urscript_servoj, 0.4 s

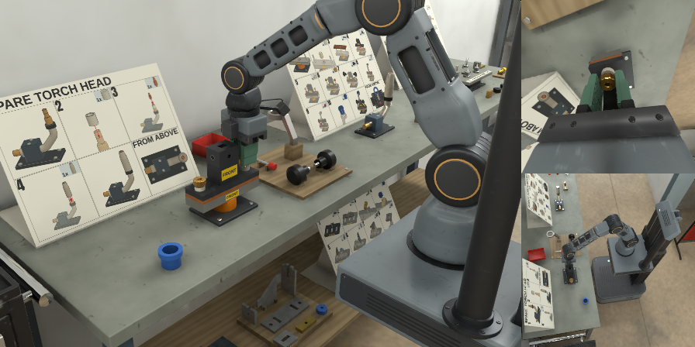R joints -13 25 101 0 54 108, 509 103 108, 0 0 -100, -100 9 0, 24. Torso joints 482. Base. Camera -273 878 616, 61 -65 -45, -73 -69 1
servoj([-0.2243, 0.4407, 1.7552, 0.0023, 0.9454, 1.8795])
rq_move(191)
set_torso([0.482])
set_base([0.000, 0.000, 0.0000])

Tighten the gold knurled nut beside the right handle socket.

servoj([-0.2253, 0.4385, 1.7592, 0.0007, 0.9422, 2.7671])
rq_move(207)
